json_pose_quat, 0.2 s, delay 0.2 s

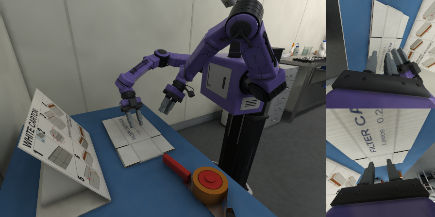R 567 56 79, -14 56 -82, -97 -24 1, 36. L 430 42 126, 56 14 -82, 79 19 58, 24. Base. Camera 640 736 473, -26 -87 -42, -96 28 1
{"right": {"position": [0.567, 0.056, 0.079], "rotation": [0.184, -0.749, 0.589, 0.239], "gripper": 0.036}, "left": {"position": [0.430, 0.042, 0.126], "rotation": [0.188, 0.590, 0.748, 0.239], "gripper": 0.024}, "base": [0.000, 0.000, 0.000]}

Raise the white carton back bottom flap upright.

{"right": {"position": [0.567, 0.056, 0.075], "rotation": [0.184, -0.750, 0.590, 0.238]}, "left": {"position": [0.430, 0.043, 0.061], "rotation": [0.188, 0.588, 0.750, 0.237]}}
